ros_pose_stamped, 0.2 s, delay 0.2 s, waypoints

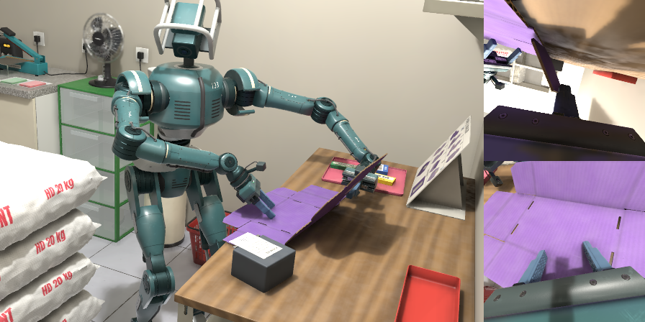R 497 86 858, 42 62 -67, 84 -55 2, 70. L 591 325 914, 49 -84 -21, 86 51 -1, 0. Base. Camera 1724 -813 1569, -79 50 -34, 51 86 8
right_pose: {position: {x: 0.4970, y: 0.0859, z: 0.8584}, orientation: {x: -0.802, y: -0.437, z: -0.362, w: 0.187}}
right_gripper: {position: 0.0702}
left_pose: {position: {x: 0.5907, y: 0.3245, z: 0.9142}, orientation: {x: 0.383, y: 0.678, z: -0.315, w: 0.542}}
left_gripper: {position: 0.0000}
base: {forward: 0.0000, left: 0.0000, turn_left: 0.000}

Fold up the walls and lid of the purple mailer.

right_pose: {position: {x: 0.4952, y: 0.0831, z: 0.8416}, orientation: {x: -0.814, y: -0.435, z: -0.340, w: 0.181}}
right_gripper: {position: 0.0704}
left_pose: {position: {x: 0.5328, y: 0.2874, z: 0.9297}, orientation: {x: 0.383, y: 0.674, z: -0.322, w: 0.543}}
base: {forward: -0.0003, left: -0.0003, turn_left: 0.000}
